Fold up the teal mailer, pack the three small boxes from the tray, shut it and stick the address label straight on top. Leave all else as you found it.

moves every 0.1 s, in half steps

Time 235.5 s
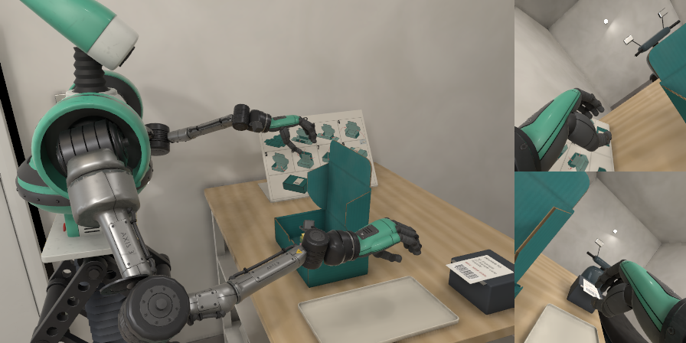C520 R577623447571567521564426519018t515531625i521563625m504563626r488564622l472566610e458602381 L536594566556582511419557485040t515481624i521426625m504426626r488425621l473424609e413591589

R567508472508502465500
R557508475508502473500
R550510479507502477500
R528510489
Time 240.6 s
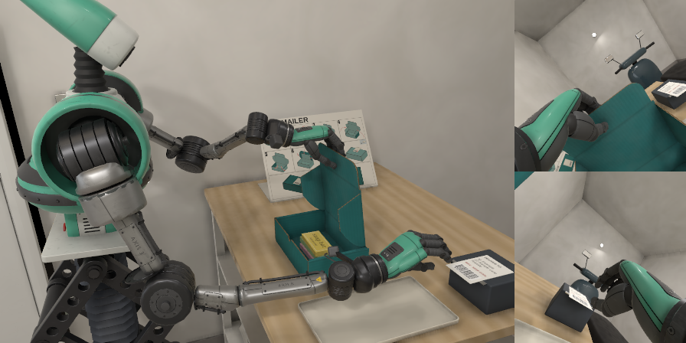C520 R589624442583550524548414515018t515531625i521563625m504563626r488564622l472566610e455618416 L548588504557582507419558489005t516462624i521438626m504446625r488448622l472446609e448596557

L488508499503500474500t502482492i499511496m501507497r500503499l500502499
L480516498506498452500t503473486i499516494m501509496r500504498
L472522496507498440500t503473486m501509495r501505498l501503499e439546516
L474526495506498435500t503475487m500510495e441540508
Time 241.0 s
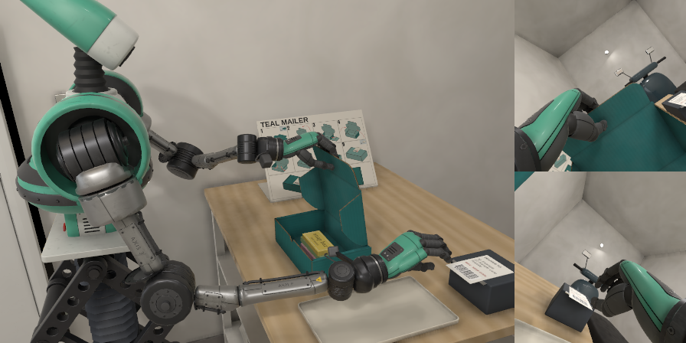C520 R589624442583550524548414514018t515531625i521563625m504563626r488564622l472566610e455619416 L545590504577563510438578492000t516458623i521444624m504448625r487449621l472446609e440603560

L479528494506498435500t503476488e452534501
L481532494508500436500e467526492
L485534494508500436500e487518488
L488536497506500435500e507508477
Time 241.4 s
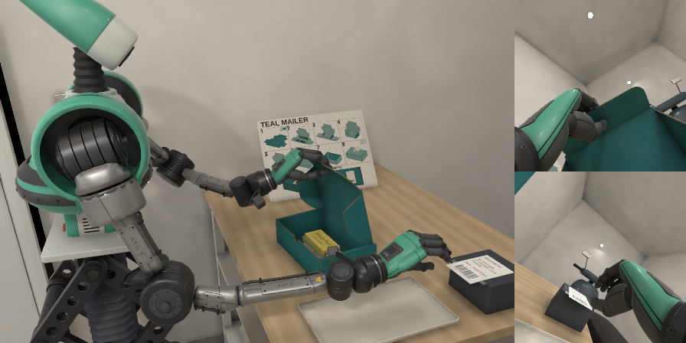C520 R589624442583550524548414514018t515531625i521563625m504563626r488564622l472566610e455619415 L541593503596523513477597498000t515458623i521444624m503448625r488449622l473446609e433608559

L492538498506500435500e525500464
L495538496505500439500t502482492i500508497m502508496l500503499
L492530493504496459500t501493498i500502499m501503499r500502499l500502500
L486522490499492483500t501500500i500499500m499500500r500501499l500501500
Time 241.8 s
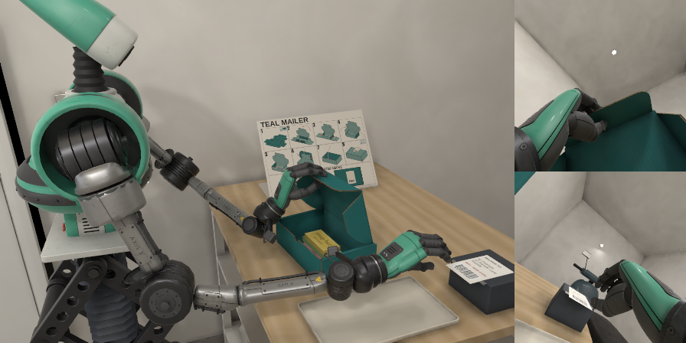C520 R589624442583550524548414514018t515531625i521563625m504563626r488564622l472566610e455618416 L539598502598484515516599504000t515459623i521445624m503447626r488447623l472444610e438608552

L490518493t501500499i500497500m499500499r500500499l500500499
L497518497498498499500t501499499i500499500r501502499l500501499
L504518501t501500500i500499500r501502499l500501499
L506520502t500503500i500497500m500499499r501500499l500499500
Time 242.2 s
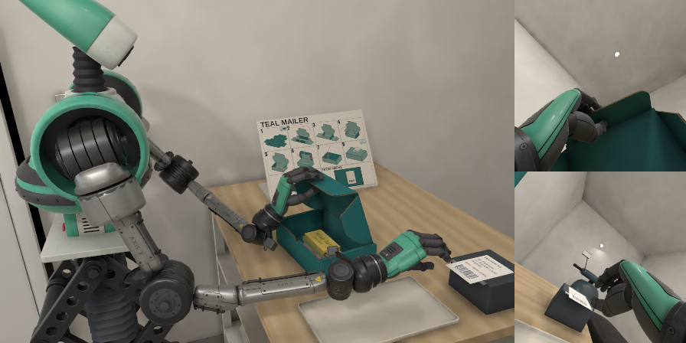C520 R588624442583550524548414514018t515531625i521563625m504563626r488564622l472566610e455618416 L538600501597482517518598504002t515460622i521442624m502444626r488444623l472441610e438609549

L506520502t500509501i500490501m501489500r500494499l501492499
L506518502t500509501i500488501m501491498r501493499l500491499
L504512501t500507501i500490501m502492498r500493499l500494499
Lt500504501i500497500m502497498r500496498l500497499
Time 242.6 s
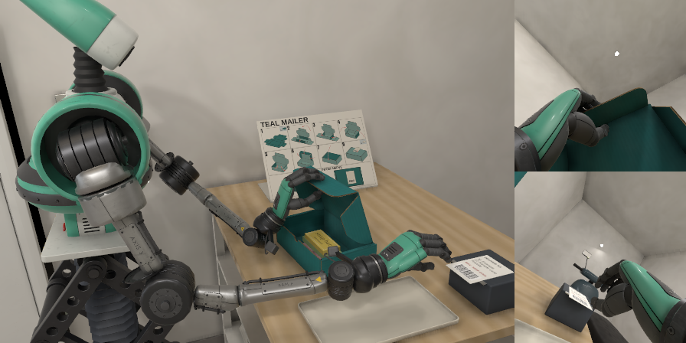C520 R589624442583550524548414514018t515531625i521563625m504563626r488564622l472566610e455618416 L538603501597482517518598503022t515468624i521431625m503432625r488432623l473430609e438609548

Li500502500m502500499r500499497
Li500505501r500501498l500501499
Li500505500m501503500r500503498
Lt500503500i500502500m501501500r500501499l500501500
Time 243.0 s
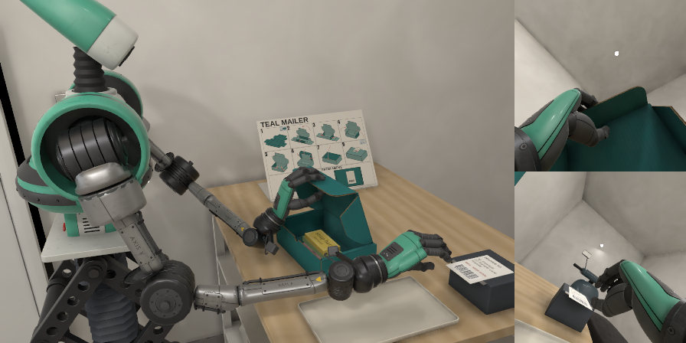C520 R589624442583550524548414514018t515531625i521563625m504563626r488564622l472566610e455618416 L538603501597482517518598503024t515471624i521432626m505431624r488431620l473429608e438609548

L510504503497492510500m500501500l500501500
L523502507494480521500r500501500l500502500
L523508507494482521500m500501500r500502500
L513518504i500503499m500502500r500503500l500503501
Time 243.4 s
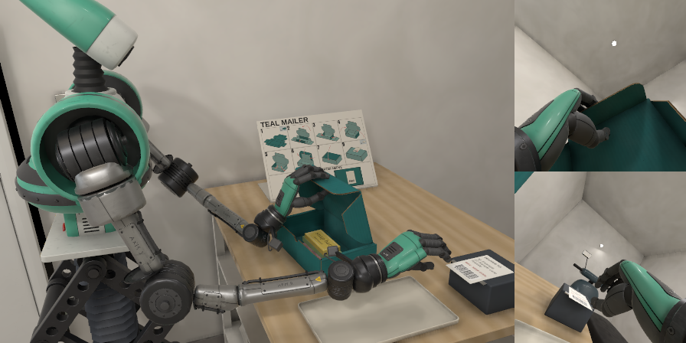C520 R589624442583550524548414514018t515531625i521563625m504563626r488564622l472566610e455618416 L541603502596492527508600502028t515474624i521430626m505430625r488429620l473428608e437610545

L507526504499498504500m499503500r500504501l500503501
L509526505i500505499m499504500
L509524505m499506500r500505500
L509520505i499506499r500506499
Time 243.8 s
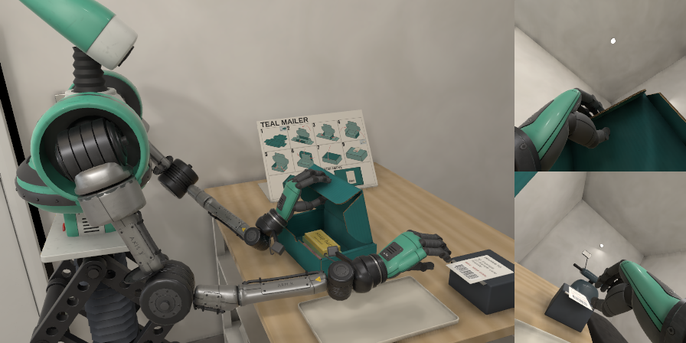C520 R589624442583550524548414514018t515531625i521563625m504563626r488564622l472566610e455618416 L542606502596492527508600502029t515473624i521430626m504429626r487429622l473431609e438610544

L507516504m500508498r500506499l500499500
Li499506498r500506499
L503510503i500505499m500510497r501507499
Li500505499m500510497
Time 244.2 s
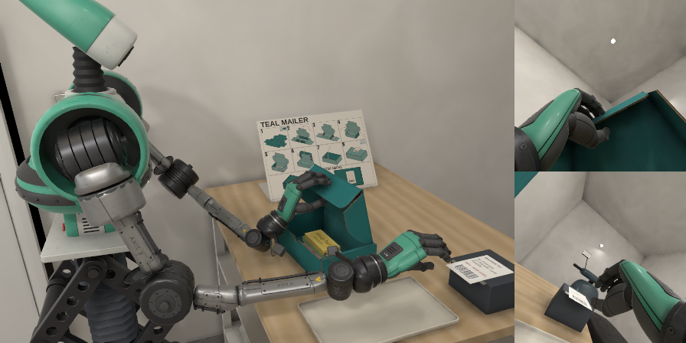C520 R589624442583550524548414514018t515531625i521563625m504563626r488564622l472566610e455618416 L542607502596492527508600502028t515473624i520433625m504429627r487431622l473430609e438610543

Lm500510496
Lt500502500i500502499m500507497r500504498l500498500
L500496500496500515500t500504500i500497500m500503497r500500499l500496500
L492480498490500535500i501495500m500501498r500498499
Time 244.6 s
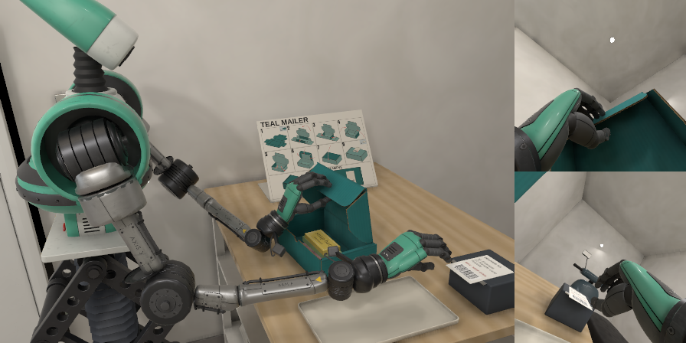C520 R589624442583550524548414514018t515531625i521563625m504563626r488564622l472566610e455618416 L542607502596496528504600501026t515475624i521435624m504433625r488434621l473429609e437611544

L490462499485500552500i500494501r500496500
L491448502483500560500m500501499r500496500e464514523
L496438501479500565500e482510503
L501430502478502567500t500501500i500499500m500499500r500497501l500499500e507502483
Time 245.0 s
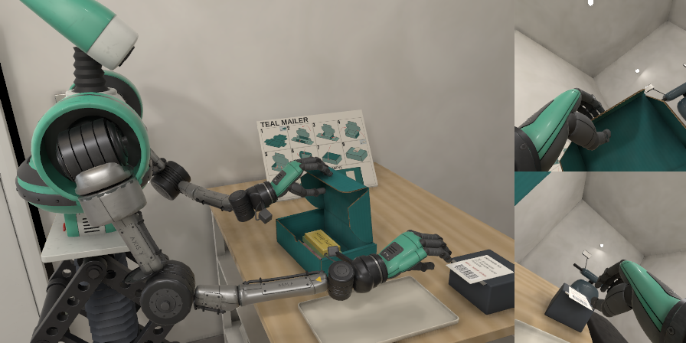C520 R589624442583550524548414514018t515531625i521563625m504563626r488564622l472566610e455619416 L541601502591532527470595491032t515477624i521429625m504432624r488430621l473427609e431613548

L510420501478494569500t500503500i500497500m500495501r500496501l500497500e543488452
L518412503478484569500t500503500m500494502l500497500e589456437
L526424503477486572500e617420451
L537446509474494574500m500498501e616396480
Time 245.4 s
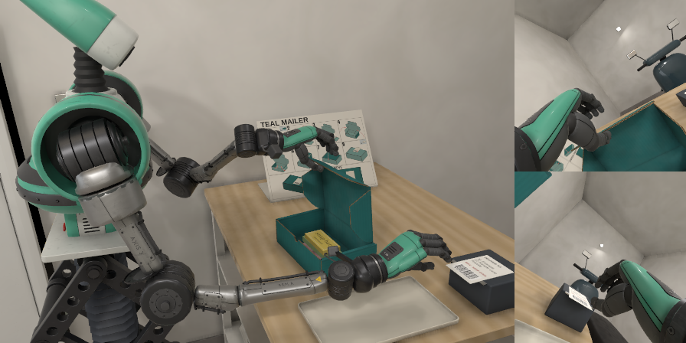C520 R589624443583550524548414515018t515531625i521563625m504563626r488564622l472566610e455618416 L542586503563574523431567472038t515480624i521426625m504427625r488426622l473424609e446605539

L542472514468502566500m500499500e593398504
L542494521461504553500e563414519
L537512521457504546500e542428527
L534522518454502545500e531434528
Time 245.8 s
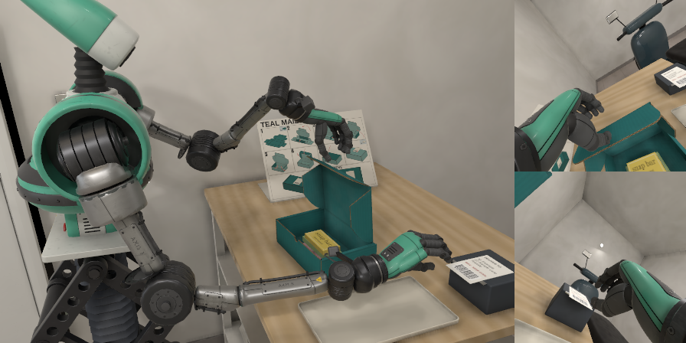C520 R589624443583550524548414515018t515531625i521563625m504563626r488564622l472566610e455619416 L550583506521598499410518462040t515480624i521426625m504426625r488426622l473424609e461587541

L530530517454502545500e525438528
L528536517454502543500e522442525
L521528514468500530500e514458517
L510514509483500514500
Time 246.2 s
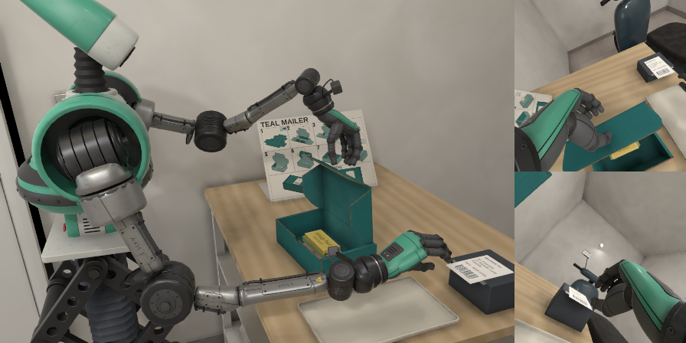C520 R589624442583550524548414514018t515531625i521563625m504563626r488564622l472566610e455619415 L555589508492595470409480463040t515480624i521426625m504426625r488426622l473424609e466575545

hold
hold
hold
hold
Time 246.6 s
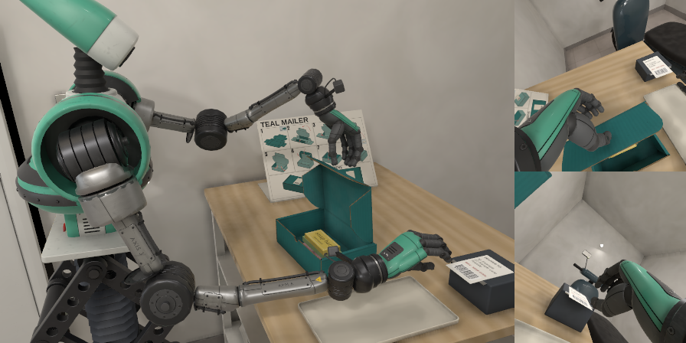C520 R589624442583550524548414514018t515531625i521563625m504563626r488564622l472566610e455619415 L555589508490594468409478464040t515480624i521426625m504426625r488426622l473424609e466574545

L502502501
L502502501
L500502500
hold
hold
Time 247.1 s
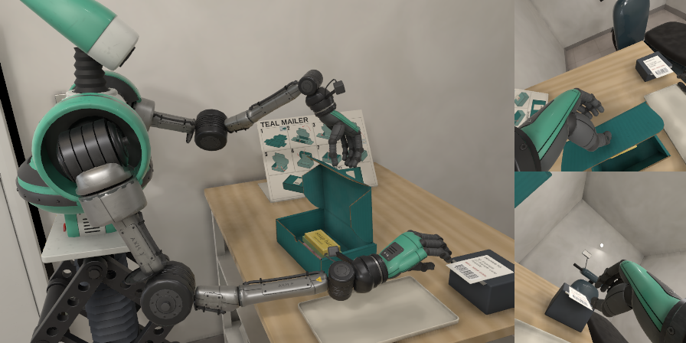C520 R589624442583550524548414515018t515531625i521563625m504563626r488564622l472566610e455619415 L555590509491594468409478464040t515480624i521426625m504426625r488426622l473424609e466575545

hold
L501506504500496500500
L502516507
L493524502500496500500
L483530495
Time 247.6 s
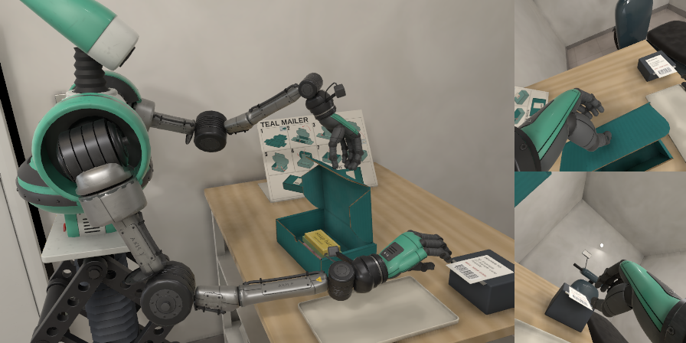C520 R589624442583550524548414514018t515531625i521563625m504563626r488564622l472566610e455619415 L555592509491594467410478462040t515480624i521426625m504426625r488426622l473424609e465576546

L481534492
L483538493
L489540495
L491540495
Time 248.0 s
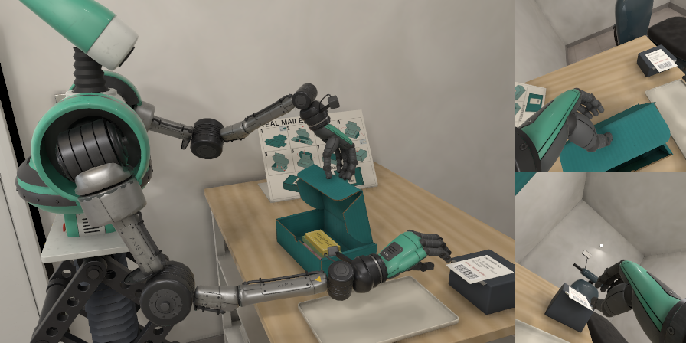C520 R589624442583550524548414514018t515531625i521563625m504563626r488564622l472566610e455619415 L551598508492594467410478461042t515483624i521426625m504426625r488426622l473424609e462582547

L482538491502500499500t500496500
L467540486504500493500t500494500
L454544480513498477500t500492500
L446548478523498459500t499490500
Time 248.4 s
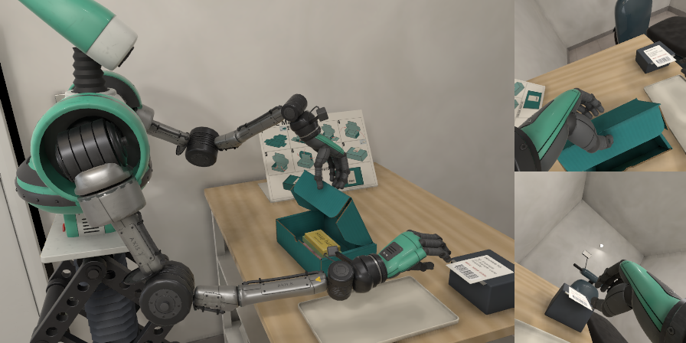C520 R588624442583550524548414514018t515531625i521563625m504563626r488564622l472566610e455619415 L546604506495595469409483461047t516487625i521426625m504426625r488426622l473424609e457590550

L443552475531498451500t499489500
L443550473537498452500t499495499i500502500m500501500r500504500l500504500
L451552475538496457500t499495499i500504500m500503500r500502499l500506500e458532517
L461552478537496461500t499496499
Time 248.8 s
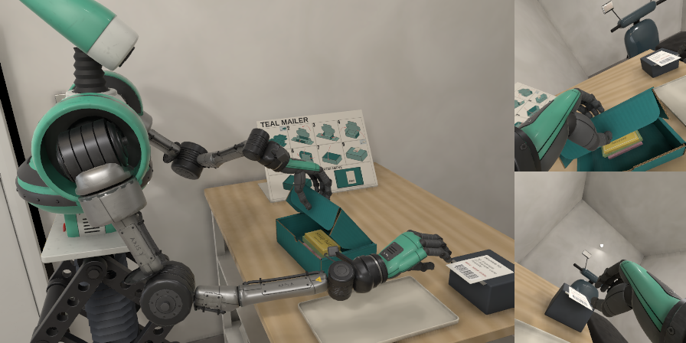C520 R589624442583550524548414514018t515531625i521563625m504563626r488564622l472566610e455619415 L536613501527596491411522461040t516481625i521427625m504425625r488425622l473426609e445601555

L468550482531496465500i500504499m500504499l500504500
L473546486527494471500t499496499i500502499
L484530491516496482500t499497500i500501500m500503500r500499500
Lt499498500m500502500
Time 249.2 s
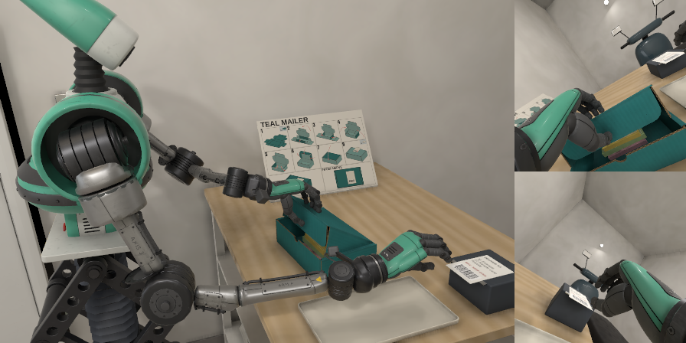C520 R589624442583550524548414514018t515531625i521563625m504563626r488564622l472566610e455619416 L530622498549586512421550465040t516482624i521427625m504426625r488426621l473431609e441605555

L499504502502500499500t500498500
Li500501500
Lt500498500
L502506501501498498500
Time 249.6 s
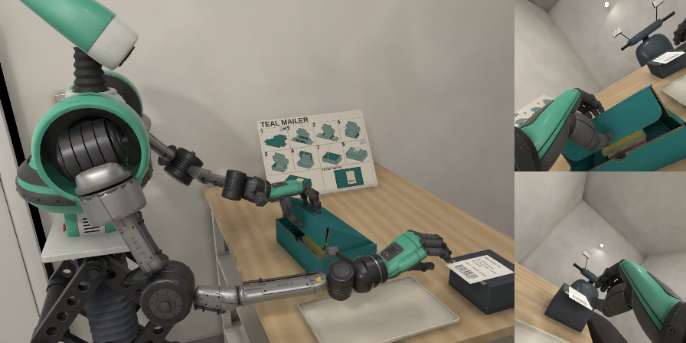C520 R589624442583550524548414514018t515531625i521563625m504563626r488564622l472566610e455618416 L530622498550586513421551466042t516483625i521427626m504426626r488426621l473431609e440605555

L496518499509496490500
L489530495518494480500
L484536491520494475500
L484534491517494478500t499498500m500501500
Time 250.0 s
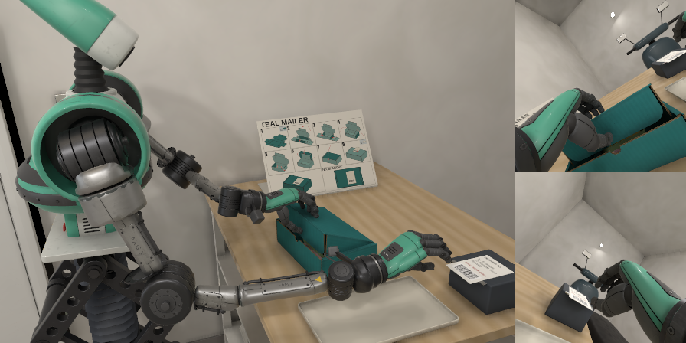C520 R589624442583550524548414514018t515531625i521563625m504563626r488564622l472566610e455618416 L528627497559578522429563469043t516484625i521427626m504426626r488426621l473431609e439607552

L489522495508496494500t500499500i500501500
L497512497499498510500t500501500i500501500m500500499l500499500
L501506498492500521500i500499500m500499500r500498500l500498500
L500506500489502522500i500500499r500499500l500499500e506496502
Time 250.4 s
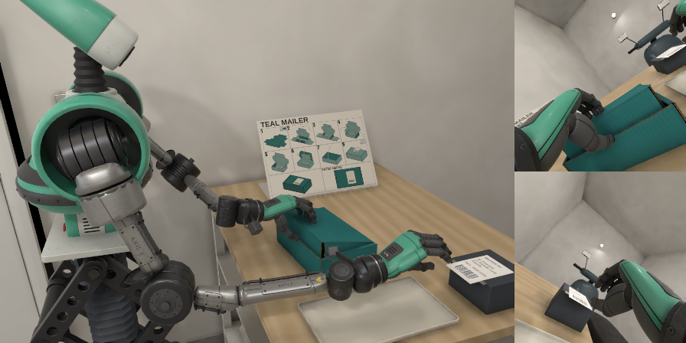C520 R589624442583550524548414514018t515531625i521563625m504563626r488564622l472566610e455618416 L527630497558578525429563469047t516487625i521426626m504425626r488426621l473430609e439608550

L498506499489502522500t500498500i500499500r500498500l500498500
L496506499492500519500t500503500i500496500m500496500r500495500l500496500
L493504496492500519500t500508499i500488500m500489499r500490500l500485500
L493504496492500519500i500488500m500487499r500489500l500482500
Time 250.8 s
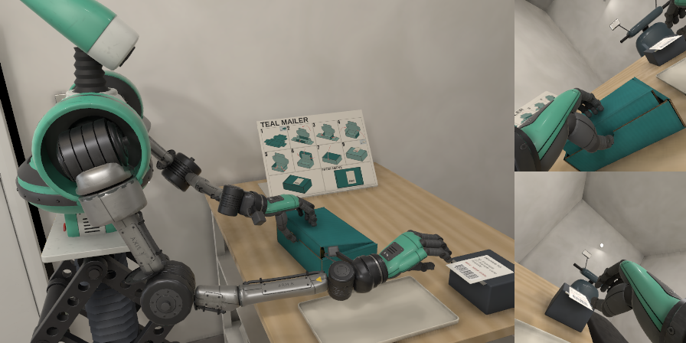C520 R589624442583550524548414514018t515531625i521563625m504563626r488564622l472566610e455619416 L526631496544588519420548465055t516490625i521420626m504419626r488419621l473423610e439608550

L492506498492500519500t499504500m500488499
L492506498493500517500t499500500i500499500m500498500r500498500l500496499
L494508498492500519500t499503500i500497500m500499500r500496500l500497499
L494510498492500519500t500503500
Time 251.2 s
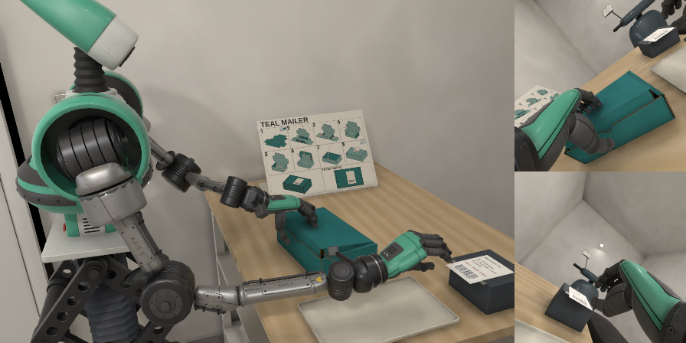C520 R589624442583550524548414515018t515531625i521563625m504563626r488564622l472566610e455619416 L524633495533593514414536463070t515494624i521411626m504409625r488412621l472410609e439608549

L494512498492500519500m500501500l500499500
L495514496493500517500l500499500
L497512497495500511500m500503500
L498512499i500501500m500504500e501498502
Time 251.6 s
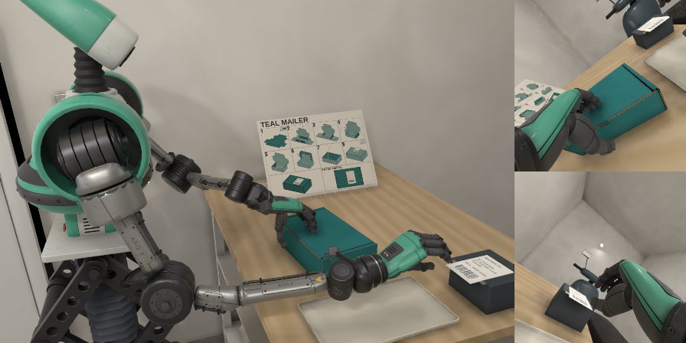C520 R589624442583550524548414515018t515531625i521563625m504563626r488564622l472566610e455619416 L523635495522597509411524461074t515497624i521409626m504407625r488409621l472408608e439608548

hold
Lm500504501
Lm500505501
hold
hold
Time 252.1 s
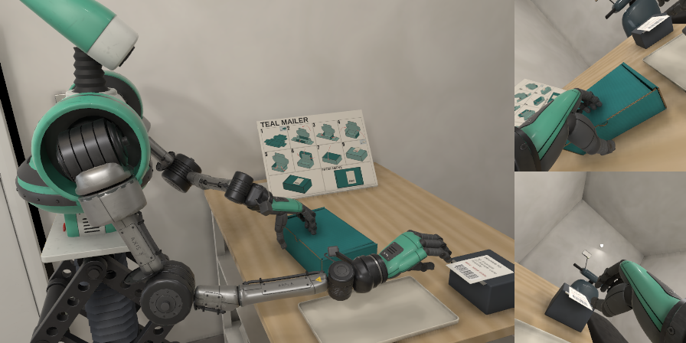C520 R589624442583550524548414514018t515531625i521563625m504563626r488564622l472566610e455619416 L523636495523597509411524462073t515497624i521410626m504408625r488409621l472408608e440608549

R510512503 L498480506t500494500i500505500m500507500r500506500l500505501
R520526504502502501500 L496456513499504502500t500489500i500510500m500511500r500512500l500511501
R523532507 L505444526499524504500t500488500i500511500m500512500r500513500l500512501
R523532507 L513452539502546509500t500489500i500511500m500512500r500512500l500511500
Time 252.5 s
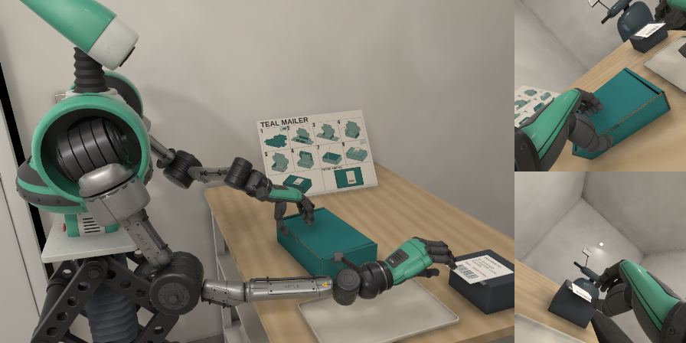C520 R592628443583550524548414513018t515531625i521563625m504563626r488564622l472566610e458618422 L522629497522597508408523468054t515488624i521419626m504419625r488420621l472418609e440606553

R523532507 L523468550503562511500t500490500i500512500m500512500r500510500l500510500e493458588
R521530506 L530478555503566511500t500491500i500506500m500505500r500505500l500504500e491452587
R513520504 L533486558501566511500t500498500i500505500m500504500r500504500l500504500e492450579
L535490558501566511500t500497500l500502500e495448565
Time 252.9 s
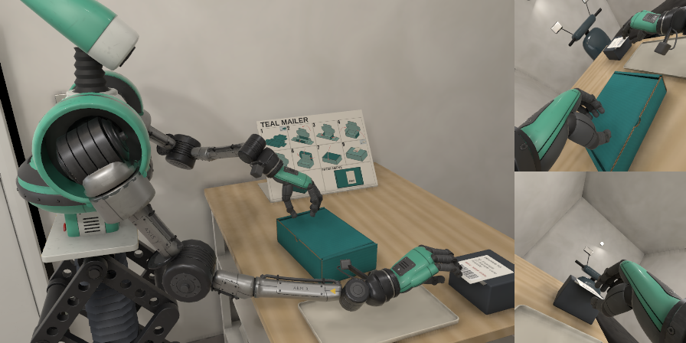C520 R596634445583550524548413513018t515531625i521563625m504563626r488564622l472566610e464615427 L528624509514599502402513517034t515478624i521429626m504429625r488429621l472427609e439597569

L535490558501566511500t500496499i500505499m500503499
L535490558501564511500t500499500i500501500m500501500
L535492558501564511500t500499500
L535492558502564509500
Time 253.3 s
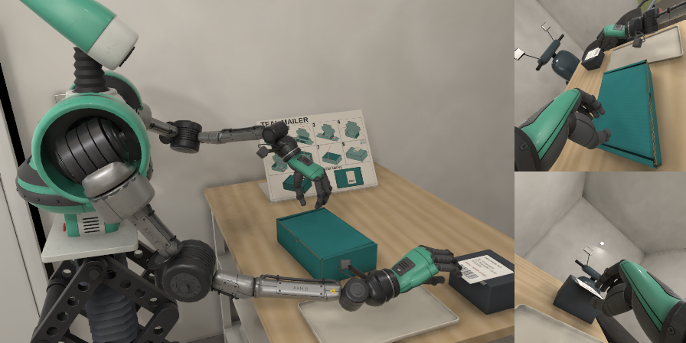C520 R596634445583550524548414513018t515531625i521563625m504563626r488564622l472566610e464615427 L535623521505600500420504560030t515476624i521431626m504431625r488430621l472428609e441587577

L536490556502566509500
L533492551502562509500
L520494531498540506500
hold
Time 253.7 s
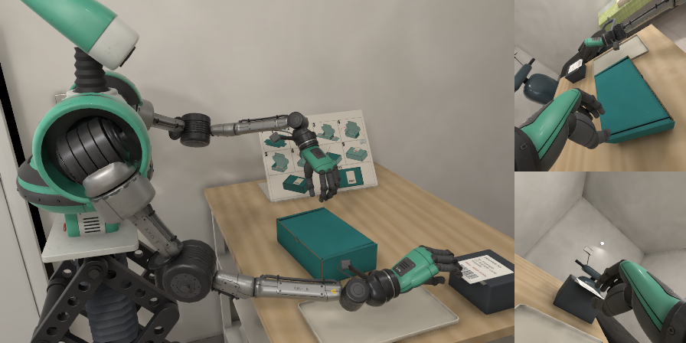C520 R596634444583550524549414514018t515531625i521563625m504563626r488564622l472566610e464615427 L540621529499600499445501583030t515475624i521431626m504431625r488430621l472428609e450581572

hold
hold
hold
hold
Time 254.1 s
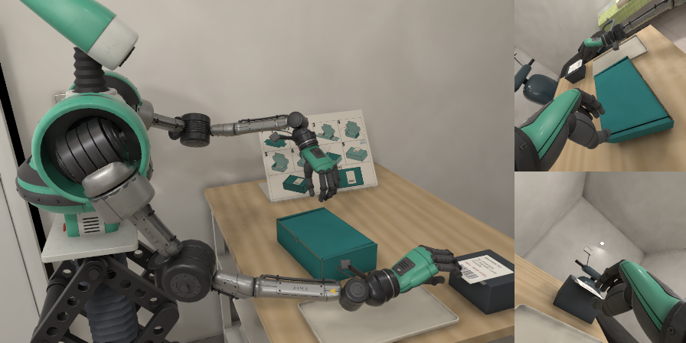C520 R596634445583550524548414514018t515531625i521563625m504563626r488564622l472566610e464615427 L540621529500600499445501583030t515475624i521431626m504431625r488430621l472428609e450581572

L498498499
L498498499
hold
hold
R513500504501500498500
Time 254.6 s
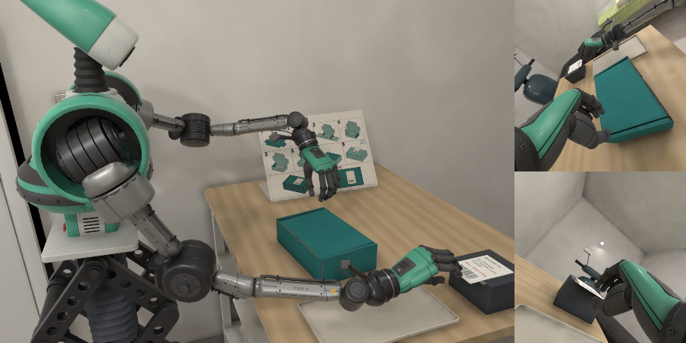C520 R596634444583550524548414513018t515531625i521563625m504563626r488564622l472566610e464615427 L540621529500600499445501583030t515475624i521431626m504431625r488430621l472428609e449581572

R526502505
R533502508
R533502508
R529500508
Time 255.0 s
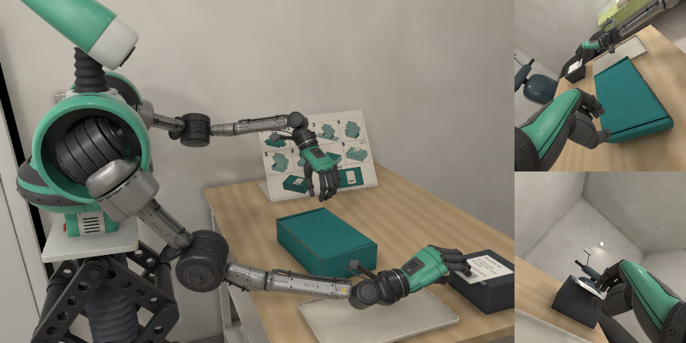C520 R601635446584549524548413513018t515531625i521563625m504563626r488564622l472566610e471610430 L540621529500600499445501583030t515475624i521431626m504431625r488430621l472428609e449581572

R523498507
R520500504
R517498505
R512498503
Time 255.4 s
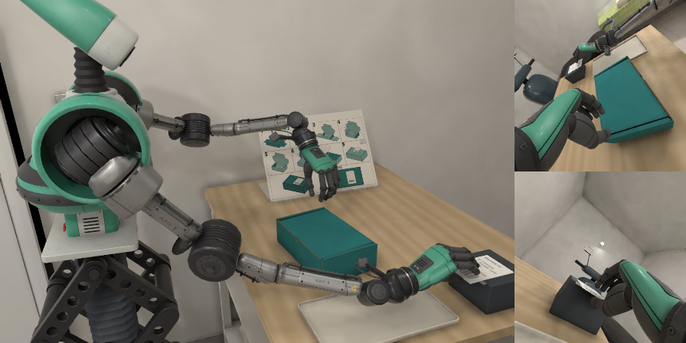C520 R607635447584549524548413513018t515531625i521563625m504563626r488564622l472566610e477605430 L540621529500600499445501583030t515475624i521431626m504431625r488430621l472428609e449581572

hold
R500500500
hold
Rt500503500i500497500m500497500r500497500l500496500
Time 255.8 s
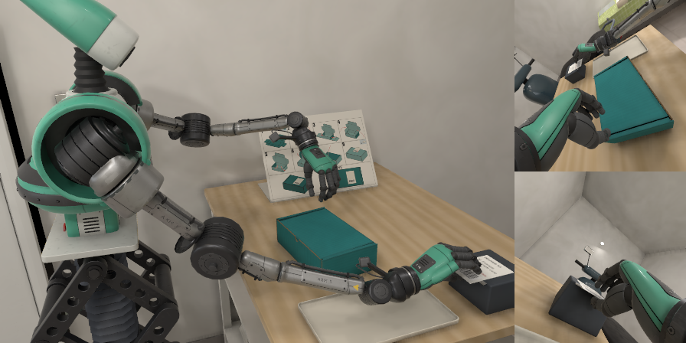C520 R607635447584549524548413514018t515531625i521563625m504563626r488564622l472566610e478605430 L540621529500600499445501583030t515475624i521431626m504431625r488430621l472428609e449581572

Rt500506500i500495500m500494500r500495500l500494500
Ri500495500r500495500l500494500
Rt500506500i500494500m500494500r500495500l500494500
Rt500505500i500494500m500494500r500495500l500494500
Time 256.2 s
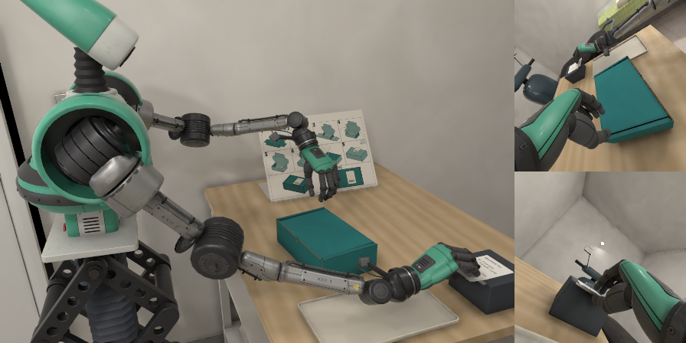C520 R607635447584550524548413514006t515536625i521558626m504557626r488559622l472559610e478605430 L540621529500600499445501583030t515475624i521431626m504431625r488430621l472428609e449581572

Rt500505500i500494500m500494500r500495500l500494499
Rm500499499r500494500
Rt500506498i500497499m500498499r500493500l500495500
Rt501510496i500496498m500497498
